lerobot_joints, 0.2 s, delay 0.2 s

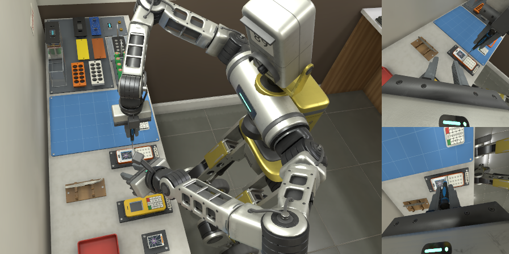R joints 111 32 -112 105 -74 76 -18, 418 -110 113, -1 0 -100, -100 7 1, 16. L joints 120 41 -132 118 -93 12 -163, 461 42 139, 37 -67 -64, -88 -48 0, 34. Torso joints 349. Base. Camera 572 534 1006, -30 -54 -78, -93 34 12
{"right_j1.pos": 111.5, "right_j2.pos": 31.9, "right_j3.pos": -112.1, "right_j4.pos": 105.4, "right_j5.pos": -74.4, "right_j6.pos": 75.6, "right_j7.pos": -18.2, "right_grip.pos": 14, "left_j1.pos": 120.4, "left_j2.pos": 40.9, "left_j3.pos": -132.1, "left_j4.pos": 117.6, "left_j5.pos": -92.5, "left_j6.pos": 12.4, "left_j7.pos": -163.1, "left_grip.pos": 31, "t1.pos": 348.9, "forward.pos": 0.0, "left.pos": 0.0, "turn_left.pos": 0.0}

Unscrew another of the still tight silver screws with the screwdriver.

{"right_j1.pos": 115.2, "right_j2.pos": 30.7, "right_j3.pos": -116.6, "right_j4.pos": 105.4, "right_j5.pos": -71.6, "right_j6.pos": 72.5, "right_j7.pos": 34.6, "right_grip.pos": 0, "left_j1.pos": 120.5, "left_j2.pos": 41.0, "left_j3.pos": -132.0, "left_j4.pos": 117.7, "left_j5.pos": -92.3, "left_j6.pos": 12.5, "left_j7.pos": -163.3, "left_grip.pos": 31, "t1.pos": 348.3, "forward.pos": 0.0, "left.pos": 0.0, "turn_left.pos": 0.0}
